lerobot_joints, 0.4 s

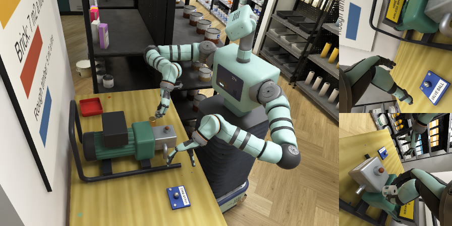R joints 82 49 -57 119 81 -85 39, 496 -34 212, 38 -17 -91, 42 91 1, 23, tips 13 21 104, 20 57 105, 5 56 105. L joints 59 68 -42 117 72 -88 53, 555 251 183, 23 30 -92, -89 45 -8, 81, tips 13 10 103, 20 -89 104, 6 -90 105. Torso joints 222. Base. Camera 982 738 963, -45 -63 -63, -85 53 7
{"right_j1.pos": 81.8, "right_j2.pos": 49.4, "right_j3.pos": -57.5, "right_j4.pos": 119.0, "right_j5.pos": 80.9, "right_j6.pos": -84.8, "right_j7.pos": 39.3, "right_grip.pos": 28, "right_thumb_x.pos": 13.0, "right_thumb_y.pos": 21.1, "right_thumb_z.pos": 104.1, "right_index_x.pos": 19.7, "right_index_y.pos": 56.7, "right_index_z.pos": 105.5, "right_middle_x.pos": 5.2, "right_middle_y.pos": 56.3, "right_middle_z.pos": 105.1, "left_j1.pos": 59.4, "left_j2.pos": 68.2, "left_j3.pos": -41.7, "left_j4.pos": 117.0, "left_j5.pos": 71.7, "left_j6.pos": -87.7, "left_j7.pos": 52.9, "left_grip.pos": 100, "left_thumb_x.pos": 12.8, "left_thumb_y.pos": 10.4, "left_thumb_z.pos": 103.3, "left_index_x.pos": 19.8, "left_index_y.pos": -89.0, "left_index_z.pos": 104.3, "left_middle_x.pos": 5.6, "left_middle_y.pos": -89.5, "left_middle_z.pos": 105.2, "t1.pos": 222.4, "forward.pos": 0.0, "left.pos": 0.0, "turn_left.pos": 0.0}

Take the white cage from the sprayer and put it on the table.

{"right_j1.pos": 71.9, "right_j2.pos": 58.5, "right_j3.pos": -56.8, "right_j4.pos": 120.5, "right_j5.pos": 73.2, "right_j6.pos": -80.1, "right_j7.pos": 39.0, "right_grip.pos": 10, "right_thumb_x.pos": 13.7, "right_thumb_y.pos": 31.5, "right_thumb_z.pos": 101.5, "right_index_x.pos": 18.9, "right_index_y.pos": 51.1, "right_index_z.pos": 104.3, "right_middle_x.pos": 5.1, "right_middle_y.pos": 50.9, "right_middle_z.pos": 103.6, "left_j1.pos": 59.5, "left_j2.pos": 68.2, "left_j3.pos": -41.7, "left_j4.pos": 117.0, "left_j5.pos": 71.7, "left_j6.pos": -87.8, "left_j7.pos": 52.9, "left_grip.pos": 100, "left_thumb_x.pos": 12.7, "left_thumb_y.pos": 10.2, "left_thumb_z.pos": 103.3, "left_index_x.pos": 19.8, "left_index_y.pos": -89.0, "left_index_z.pos": 104.3, "left_middle_x.pos": 5.7, "left_middle_y.pos": -89.5, "left_middle_z.pos": 105.3, "t1.pos": 222.3, "forward.pos": 0.0, "left.pos": 0.0, "turn_left.pos": 0.0}
